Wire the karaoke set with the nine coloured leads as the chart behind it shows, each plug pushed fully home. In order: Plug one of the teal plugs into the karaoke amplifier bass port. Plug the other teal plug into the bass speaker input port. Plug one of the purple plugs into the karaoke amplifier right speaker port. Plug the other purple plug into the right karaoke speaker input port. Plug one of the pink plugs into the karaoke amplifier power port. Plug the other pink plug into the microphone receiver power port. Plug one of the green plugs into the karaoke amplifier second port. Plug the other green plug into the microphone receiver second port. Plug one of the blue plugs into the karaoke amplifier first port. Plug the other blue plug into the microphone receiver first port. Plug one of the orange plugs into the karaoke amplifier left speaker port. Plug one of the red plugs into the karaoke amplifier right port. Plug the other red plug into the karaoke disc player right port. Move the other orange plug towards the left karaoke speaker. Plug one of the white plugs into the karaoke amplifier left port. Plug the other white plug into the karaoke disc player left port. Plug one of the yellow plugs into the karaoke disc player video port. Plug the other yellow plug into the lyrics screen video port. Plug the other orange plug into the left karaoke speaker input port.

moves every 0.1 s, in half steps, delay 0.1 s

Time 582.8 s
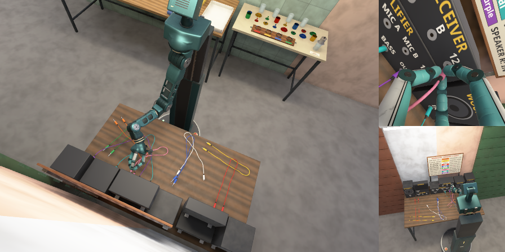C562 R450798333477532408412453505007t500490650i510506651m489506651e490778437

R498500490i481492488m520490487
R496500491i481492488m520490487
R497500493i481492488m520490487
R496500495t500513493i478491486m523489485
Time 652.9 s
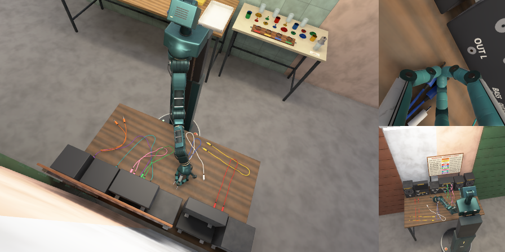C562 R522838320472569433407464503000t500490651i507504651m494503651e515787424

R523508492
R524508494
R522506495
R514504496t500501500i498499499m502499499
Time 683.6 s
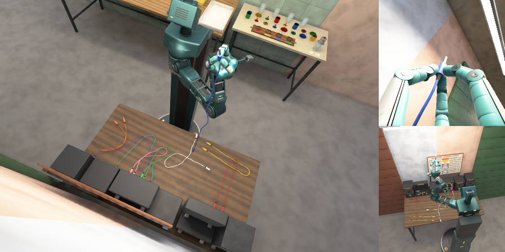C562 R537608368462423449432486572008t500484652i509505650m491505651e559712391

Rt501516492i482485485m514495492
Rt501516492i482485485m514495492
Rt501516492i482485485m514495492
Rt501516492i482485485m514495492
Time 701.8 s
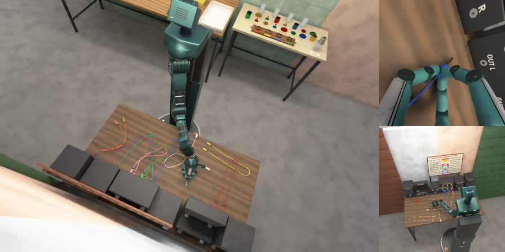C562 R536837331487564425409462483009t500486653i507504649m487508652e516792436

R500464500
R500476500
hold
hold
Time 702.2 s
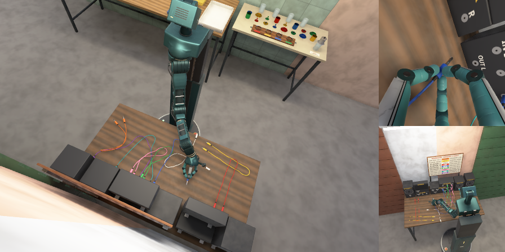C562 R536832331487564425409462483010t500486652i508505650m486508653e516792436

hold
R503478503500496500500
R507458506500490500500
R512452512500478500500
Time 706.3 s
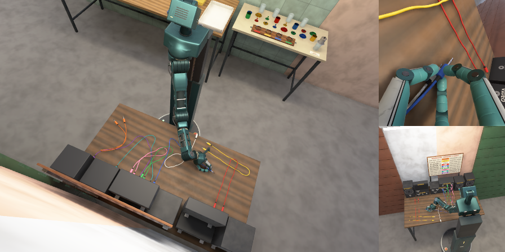C562 R573839348566563460482461410014t500484652i511506651m485509653e519784419

hold
Rt500505500i503502502m505497500
hold
Rt500505500m501500500
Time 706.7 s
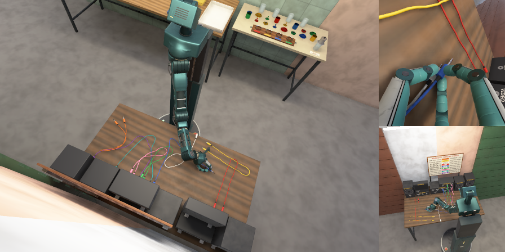C562 R573839348566563459482461410013t500486653i512507652m486508653e519784419

Rt500502498i496498498m505498497
Rt500504497i490495495m509495494
Rm510495494
R500498500m509496496
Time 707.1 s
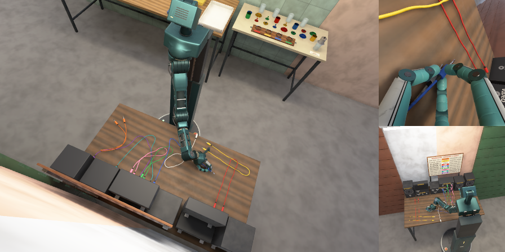C562 R573840348566563459482461410012t500487652i512507652m486508653e519784419

R500492500t500505498m509496496
R500484500t500504498i493496496m509496496
R500476500i494497497m509496496
R500470500m509496496
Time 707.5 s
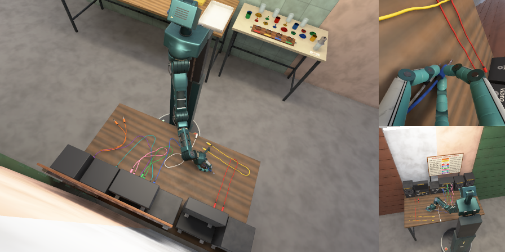C562 R573838348566563459482461410011t500487652i511506651m486508653e519784419

R500468500i494497497m509496496
R500476500i494497497m509496496
Ri494497497m509496496
Ri494497497m509497496
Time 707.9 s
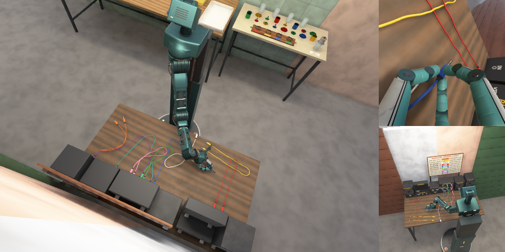C562 R573832348566563459482461410011t500487652i511506651m486508653e519785420

Ri494497497m509497496
Ri494497497m509497496
R497486499500502500500t500508496i489494493m514494492
R493462499t500514492i482491488m521490487
R480438498499508498500i481490488m522489487
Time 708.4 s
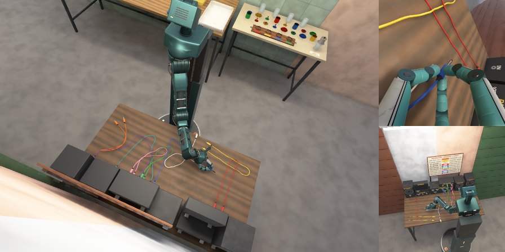C562 R573830348566563459481461410010t500488652i510506651m487508652e519785421

R462420497498518496500i482491488m522490487
R445416498498526496500t500514493i481490488m523489486
R433420497498532495500t500516491i479489485m526487483
R423430494496536495500t500518489i476488482m528486480
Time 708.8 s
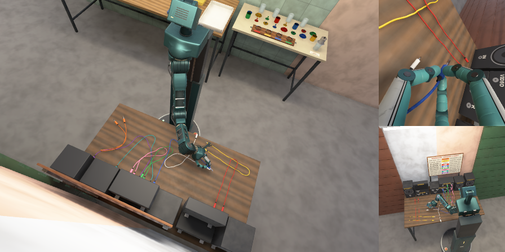C562 R565815347562562451470460413009t500488651i509505650m487507652e516787424

R421440493496538495500t500519489i475487481m529485479
R422448492495538493500i475487481m529485479
R422456491493536494500i475487481m529485479
R420462491494536496500i475487481m529485479
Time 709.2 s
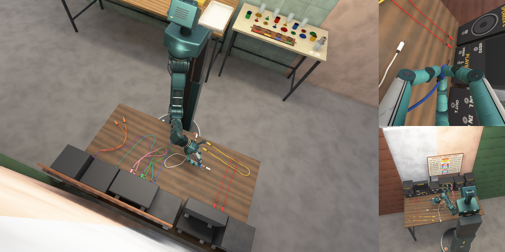C562 R548801345548558434446460426008t500489651i509505650m487507652e511790430

R420466491495538498500t500516491i478489484m527487482
R421470489493538499500t500512494i483492489m522490487
R420474487493538499500i483492489m522490487
R420478487495538498500i482492489m522490487
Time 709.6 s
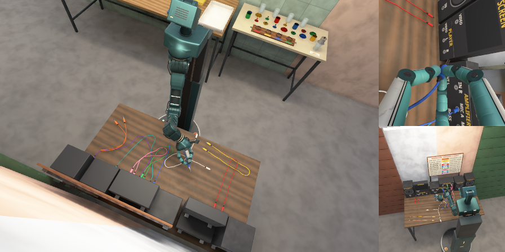C562 R530793343529554421427458446008t500488651i509505650m487507652e507791434

R419482485493538499500t500513493i482492488m522490486
R418488483493538499500i482492488m522490486
R417492480494538501500i482492488m522490486
R417500475494538501500i482492488m522490486
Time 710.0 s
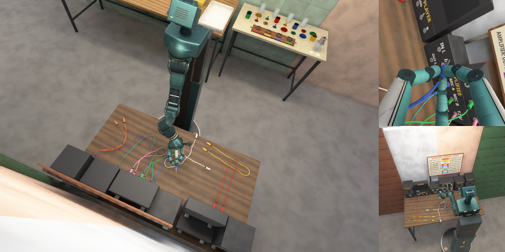C562 R511789339506549413415458470008t500488651i509505650m487507652e505792436

R415510470494538501500t500514492i481491487m523489485
R421522465494532501500i481491487m524489485
R435530461495524502500t500516491i478490485m526488483
R454532464496516502500t500518490i476489482m528486480
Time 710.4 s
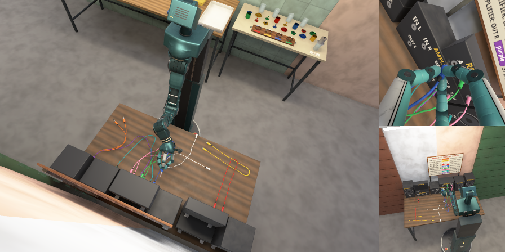C562 R493791333482545413410457496008t500488651i509505650m487507652e503792436

R472530471498510501500t500519489i475488481m530486479
R488520481i475488481m530486479
R497510493t500516491i477490484m527487482
Rt500512494i482493488m522490487
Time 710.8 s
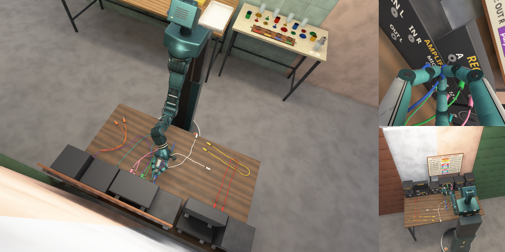C562 R485797326475544414410456504008t500489651i509505650m487507652e502791434

Ri482493488m522490487
Ri482493488m522490486
Ri482493488m523490486
Ri482493488m523490486
R500500496495502502500i482493488m523491486
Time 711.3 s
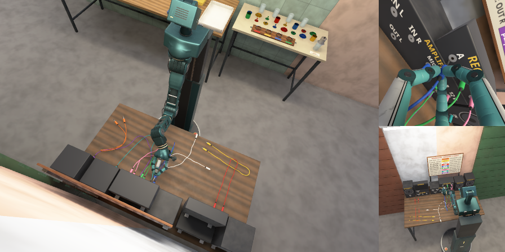C562 R485797326475544414410456504008t500488651i509505650m487507652e502791434

R499500492487508506500i481493488m523491486
R497500493489508505500i481493488m523491486
R497500493i481493488m523491486
R496500491i481493488m523491486
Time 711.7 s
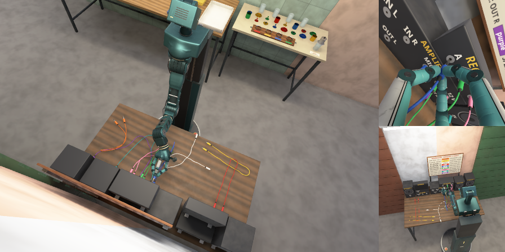C562 R485797325470538412412454510008t500488651i509505650m487507652e503792436

R496500491i481493488m523491486
R497500493i481493488m523491486
Ri481493488m523491486
Ri481493488m523491486
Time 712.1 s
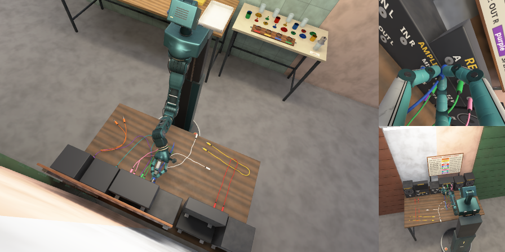C562 R484797323470538412412454510008t500488651i509505650m487507652e503791435

Ri481493488m523491486
Ri481493488m523491486
R498500496i481494488m523491486
R497500493i481494488m523491486
R494500492i481494488m523491486
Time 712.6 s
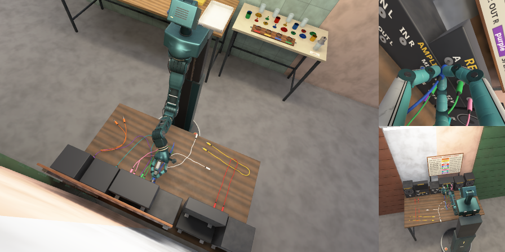C562 R484797322470538412412454510008t500488651i509505650m487507652e503791434

R494500492i481494488m523491486
R496500491t500513493i480493488m524490486
R495500489t500515491i478492485m526489483
R493502490t500518490i475490483m529487481
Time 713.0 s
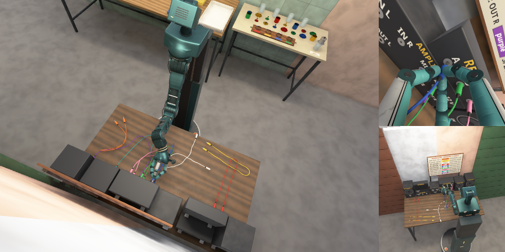C562 R483797321470538412412454510008t500488651i509505650m487507652e502790433

R494502492t500519489i474489481m530486479
Ri474490480m530486478
Ri474490480m530486478
Ri474490480m530486478
R498502496i474490481m530486479
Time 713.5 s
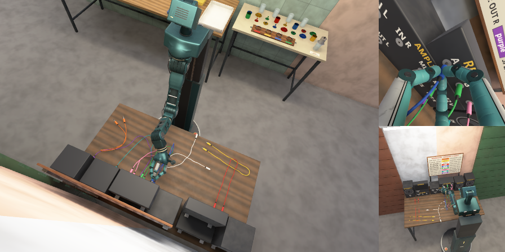C562 R483797320470537412412454510008t500489651i509505650m487507652e502790432

R497502493i474490481m530486479
R495502489i474490481m530486479
R494502487i474490481m530486479
R494504485t500518489i474490481m531486478
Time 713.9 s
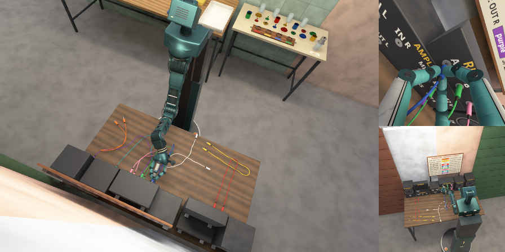C562 R483797320470537412412454510008t500489651i509505650m487507652e502790432

R492504482i474490481m531486478
R491504480i474490481m531486478
R490504478t500518490i474490482m530486479
R490502478i474490482m530486479
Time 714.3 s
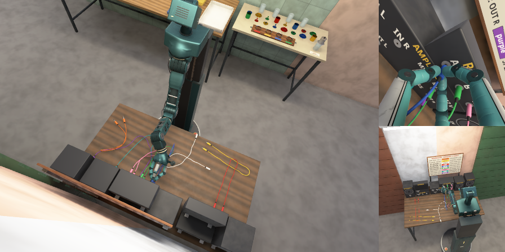C562 R482797319470537412412454510008t500489651i509505650m487507652e501789431

R491502480i474490481m531486478
Ri474490481m531486478
Ri474490482m530486479
Ri474490481m530486478
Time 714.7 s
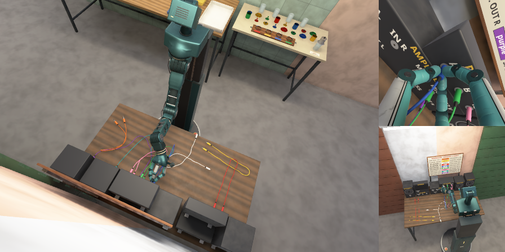C562 R482797317470537412412454510008t500488651i509505650m487507652e501789429

Ri474490481m531486478
Ri474491481m530486478
R492502486i474491482m530486479
R491502484i474491482m530486479
R490504482i474491482m530486479
R489504479i474491482m530486479
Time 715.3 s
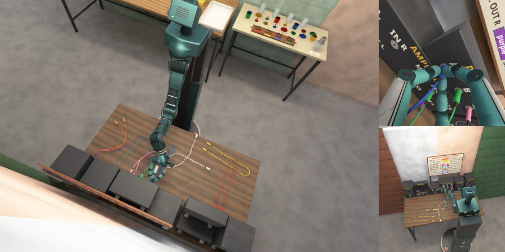C562 R481797317470538412412454510008t500488651i508505649m487507652e501788429

R489506479t500520487i478487483
R489506479
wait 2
R494506492t500513493i485491490m519489488
R498506501t500503499i496498498m505497498
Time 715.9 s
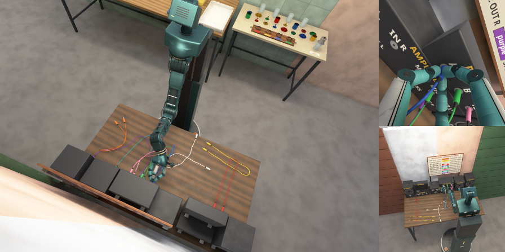C562 R481797317470537412412454510008t500489651i508505649m487507652e500788428

R498506501t500499500i501500500m499500500
R499502503t500499500
R501494508t500498500i501501500m499501500
R505482515t500498500i502501500m498501500
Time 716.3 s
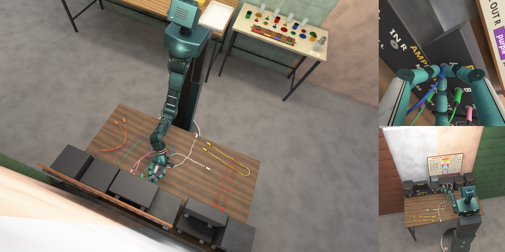C562 R481797317470537412412454510012t500486652i510506650m485508652e501789430

R510466528t500498499i503501500m497502500
R513456540500502500500t500500499i501500500m499501500
R502464560502512499500t500498500i502501501
R486478578504526498500t500498501i503502502
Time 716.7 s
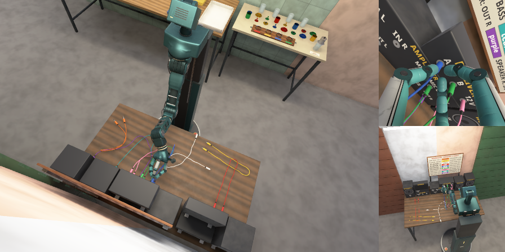C562 R483790325469538413412454512016t500484651i512507650m483510652e503791435

R471494578504534498500t500497501i504502502
R463504571504536498500i504502502
R461510565505538498500
R460514563505538496500
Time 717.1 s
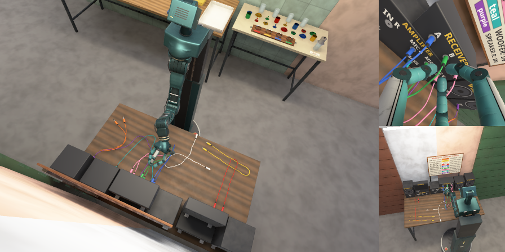C562 R477789339452540422416455529021t500481652i515509652m483510653e505794443

R457518560505538496500
R457518560504538498500
R458518558503538497500
R458520558505536496500
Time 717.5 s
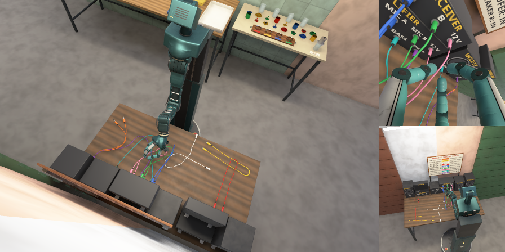C562 R467793355432545442427456552022t500481652i516510652m483510653e508795452

R455522557505536496500
R454524555503538497500
R454524555502538495500
R455526557502538495500
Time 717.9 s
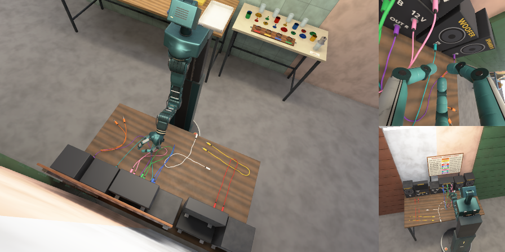C562 R456798368420549464442457569022t500481652i516510652m483510653e509796456

R454526555502536495500
R454528555502536495500
R454528555502538495500
R455528552500538496500
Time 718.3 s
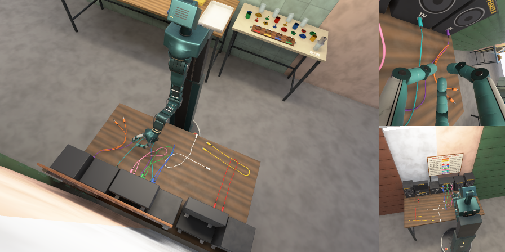C562 R447803379416552484459458581022t500481652i517510652m483510653e509796457

R453528553500536496500
R453530553500536496500
R453532553499538494500
R453532553499538494500
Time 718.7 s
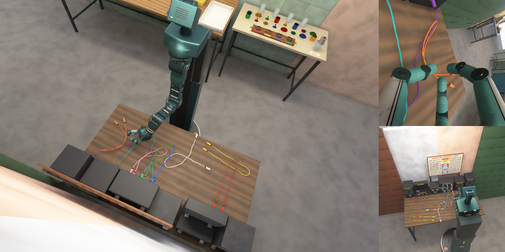C562 R436810393418556511484459590022t500481652i516510652m483510653e508796457

R452534554500536496500
R452534554498536496500
R453536553498536495500
R453538551498536495500
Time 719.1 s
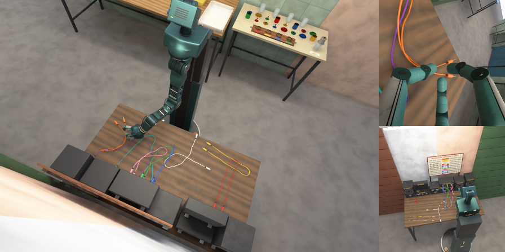C562 R425818406426559532508460591022t500481652i517510652m483510653e505795455

R452540554498536496500
R451542552497536497500
R457540547497532497500
R465536539497526497500
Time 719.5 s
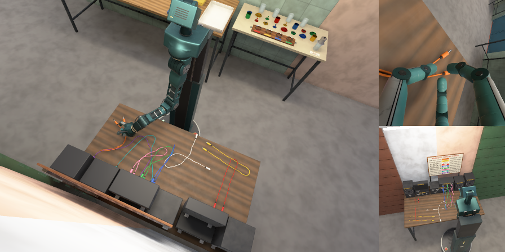C562 R416826416438562548528461588022t500481652i517510652m483510653e501795452

R475532528498518496500
R484528518499512498500
R492516508
hold
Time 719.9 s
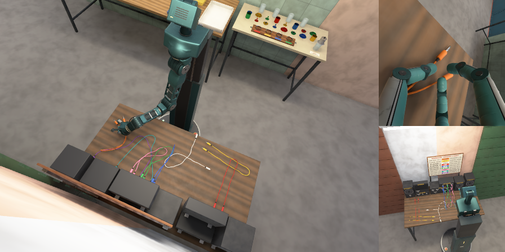C562 R411833423447564556541461583022t500481652i517510652m483510653e497794450

R501500502
hold
R500500500
hold
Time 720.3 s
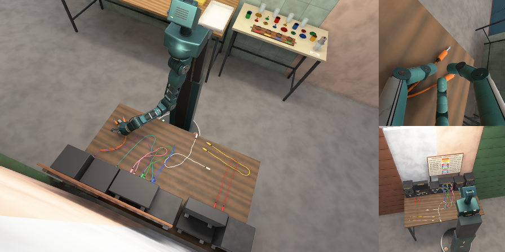C562 R410834423447564556541462583022t500481652i517510652m483510653e497794450

R493500503
R480502513
R471504519
R469504520500498500500
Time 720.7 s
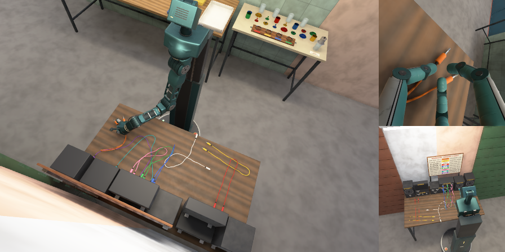C562 R408834425447564556541462583022t500481652i517510652m483510653e496794450

R472508521
R478516519
R484520514
R492522508
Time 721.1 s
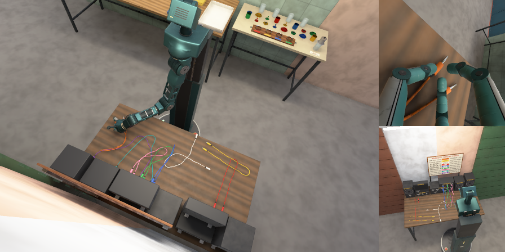C562 R402837430447564556540461583022t500481652i517510652m483510653e493793450

R497520503
R499516503
R500508500
hold
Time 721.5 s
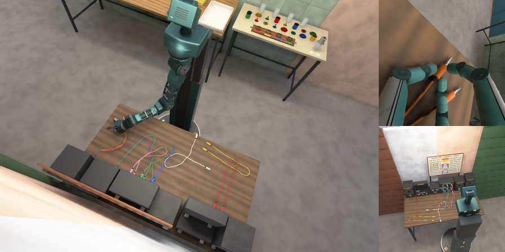C562 R401840430447564556540462583021t500482652i517510652m484510652e493793450

Rt500498501m499500500
Rt500501501i498499500m502499500
Rt500503501i496498500m504498500
Rt500503501
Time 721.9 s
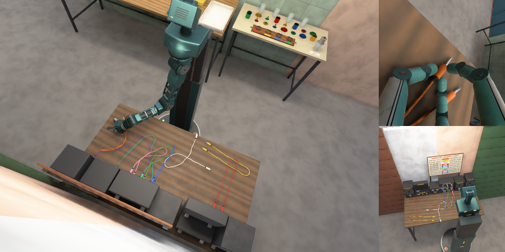C562 R401840430447564555540462583018t500483652i515509652m485509652e493793450

Rt500504500i496498500m504497500
Rt500499500i496498500m500500499
Rt500502499i497499499m504498498
Rt500505497i494497496m508495495
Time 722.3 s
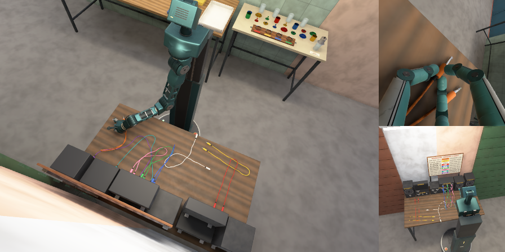C562 R401841430447564555540462583013t500485652i511506652m486508653e493793450

Rt500509496i491495494m512493494
hold
R500496500t500506498i498499499m509495496
R500490500i501501501m507496497
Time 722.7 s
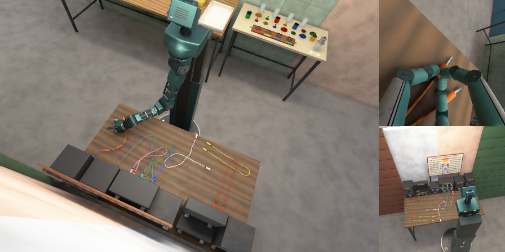C562 R401841430447564556540461583006t500486652i505503648m487507652e493793450

R498480501t500505498
R498472501t500503498i504502502m504497498
R500466500
R499464498
